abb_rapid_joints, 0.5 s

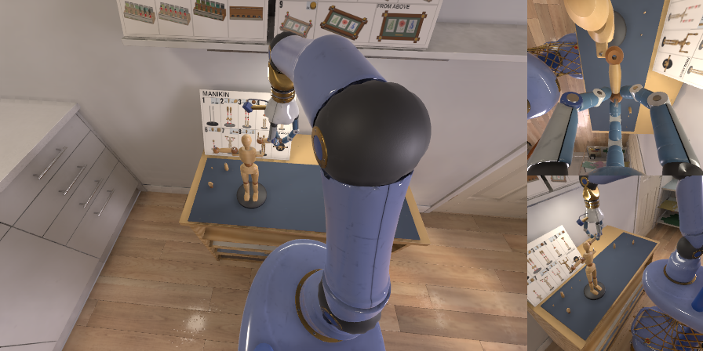R joints -45 16 -30 95 8 72 41, 469 149 331, 0 -1 -100, 88 -47 0, 14, tips 0 -15 146, 15 8 146, -13 7 146. Torso joints 576. Base. Camera 12 157 790, 57 5 -82, 9 -100 0
MoveAbsJ [-45.1,16.2,-30.5,94.7,8.2,71.8,40.8], vmax, fine, tool0;
g_MoveTo 14.5;
Set_thumb [0.0,-14.7,145.8];
Set_index [14.6,8.0,145.9];
Set_middle [-12.5,7.1,145.8];
Set_torso [576.3];
Set_base [0.0,0.0,0.0];

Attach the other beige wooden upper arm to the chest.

MoveAbsJ [-47.6,13.5,-30.6,98.6,5.5,70.2,45.1], vmax, fine, tool0;
g_MoveTo 0.4;
Set_thumb [0.0,-3.5,140.5];
Set_index [-0.9,-0.2,137.6];
Set_middle [1.5,0.0,137.8];
